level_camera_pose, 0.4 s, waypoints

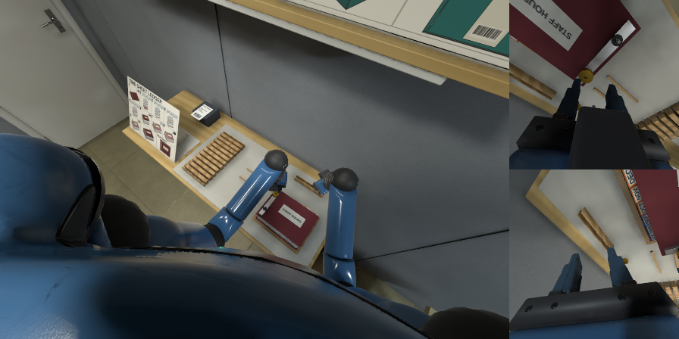R 274 709 346, 5 92 39, -89 22 -40, 44. L 76 740 340, 3 100 3, -99 2 13, 44. Base. Head 17 60. Camera 887, 0 86 51, 100 0 0
R569677336505592539411522460044 L519685335503600503401502513044 B500500500 E500500

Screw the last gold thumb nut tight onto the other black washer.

R556684350500596526455523414044 L501681342508599514420515442044
